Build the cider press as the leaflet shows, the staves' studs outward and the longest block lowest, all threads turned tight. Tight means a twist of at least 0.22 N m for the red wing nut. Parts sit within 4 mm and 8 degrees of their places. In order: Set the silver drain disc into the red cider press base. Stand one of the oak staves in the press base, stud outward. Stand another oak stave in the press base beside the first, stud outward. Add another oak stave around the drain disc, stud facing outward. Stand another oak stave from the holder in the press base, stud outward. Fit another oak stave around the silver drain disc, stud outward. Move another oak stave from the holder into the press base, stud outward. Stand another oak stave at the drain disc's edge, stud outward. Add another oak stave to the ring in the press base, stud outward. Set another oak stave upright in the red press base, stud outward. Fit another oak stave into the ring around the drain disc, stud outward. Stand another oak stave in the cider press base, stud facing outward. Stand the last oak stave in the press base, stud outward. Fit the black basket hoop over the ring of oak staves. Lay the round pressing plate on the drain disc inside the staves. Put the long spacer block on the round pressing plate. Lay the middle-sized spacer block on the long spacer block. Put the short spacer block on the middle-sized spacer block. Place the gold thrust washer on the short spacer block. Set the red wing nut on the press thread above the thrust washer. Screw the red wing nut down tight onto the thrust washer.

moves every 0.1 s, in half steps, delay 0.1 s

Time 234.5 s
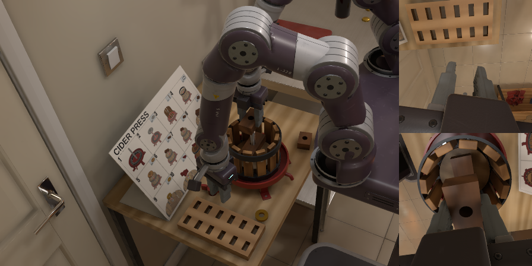C546 R513747494500600500414500551041e547629494 L489746428500600500569500428028e512622422

hold
hold
hold
R503502500
R504510502
R504516502
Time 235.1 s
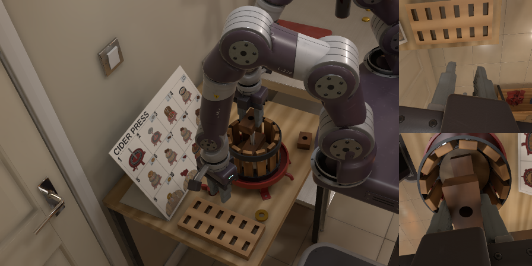C546 R513748494500600500414500551041e546629494 L489746428500600500569500428028e512622422

R504518502
R503524500
R503532500
R503544500
R503558500
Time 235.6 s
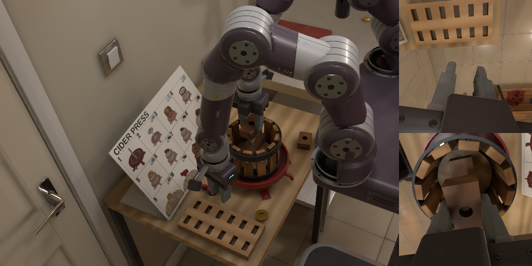C546 R513756494500600500414500551041e542636494 L489745428500600500569500428028e512622422

R503558500
R503546500
R503530500
R503516500
hold
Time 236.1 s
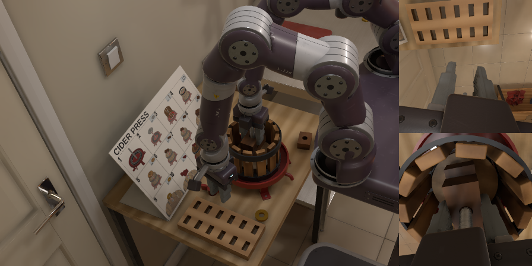C546 R513768494500600500414500551041e538646494 L489746428500600500569500428028e512622422

hold
hold
R501500501500500500514
hold
hold
